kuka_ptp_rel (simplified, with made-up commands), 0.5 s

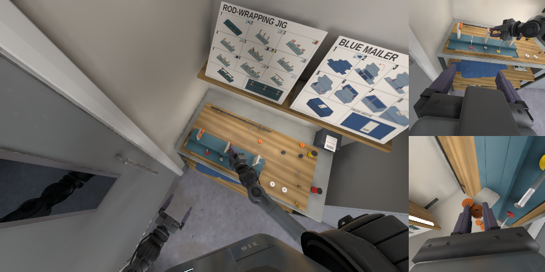R joints -30 15 -18 102 20 -13 -52, 386 -239 125, 85 -3 -53, -46 45 -77, 27. L joints -52 31 -15 120 -16 4 -2, 201 104 201, 60 -68 -42, -75 -66 0, 94. Torso joints 650. Base. Camera 213 -17 957, 34 -11 -93, -31 -95 0

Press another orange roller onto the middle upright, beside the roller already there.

R: PTP_REL {A1 -1.40, A2 1.04, A3 0.67, A4 0.78, A5 -0.36, A6 0.56, A7 0.90}
R: GRIP(16.6)
